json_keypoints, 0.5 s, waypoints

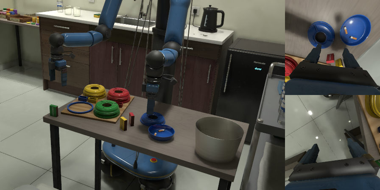R 539 -214 67, 0 0 -100, 0 100 0, 94. L 463 371 92, 0 -1 -100, 83 56 -1, 71. Base. Camera 1424 1099 653, -72 -58 -38, -65 76 7
{"right": {"points": [539.4, -214.3, 186.9, 539.4, -271.3, 66.9, 539.3, -157.3, 66.9]}, "left": {"points": [463.1, 373.1, 212.4, 500.6, 396.9, 92.0, 425.8, 345.9, 92.7]}, "base": [0.0, 0.0, 0.000]}

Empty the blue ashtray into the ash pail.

{"right": {"points": [539.3, -214.4, 187.2, 539.3, -271.4, 67.2, 539.3, -157.4, 67.1]}, "left": {"points": [491.8, 462.5, 190.4, 529.4, 487.1, 70.2, 454.6, 436.0, 70.5]}, "base": [0.0, -0.1, 0.000]}
